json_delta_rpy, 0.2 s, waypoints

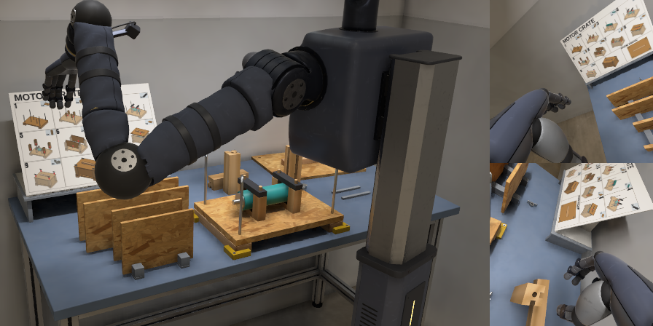R 640 -180 221, 0 -17 -99, 59 79 -14, 40, tips 15 19 125, 26 75 127, 6 74 127, -10 42 63, -22 40 57. L 427 445 423, 0 0 -100, -100 0 0, 96, tips 15 12 123, 21 -106 124, 4 -106 125, -13 -107 122, -28 -104 102. Base. Camera -630 985 737, 67 -66 -35, -69 -72 4

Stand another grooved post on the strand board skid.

{"right": {"position": {"x": 6.2, "y": 3.8, "z": -10.8}, "rotation": {"roll": -4.0, "pitch": -2.0, "yaw": -12.9}, "grip": 0.64, "thumb": {"thumb_x": 0.0, "thumb_y": -11.1, "thumb_z": -0.9}, "index": {"index_x": -2.1, "index_y": 9.9, "index_z": -1.8}, "middle": {"middle_x": 0.1, "middle_y": 11.5, "middle_z": -1.6}, "ring": {"ring_x": -0.5, "ring_y": 0.1, "ring_z": 1.1}, "little": {"little_x": 0.1, "little_y": 0.0, "little_z": 1.1}}, "left": {"position": {"x": 0.4, "y": 0.2, "z": -0.2}}}
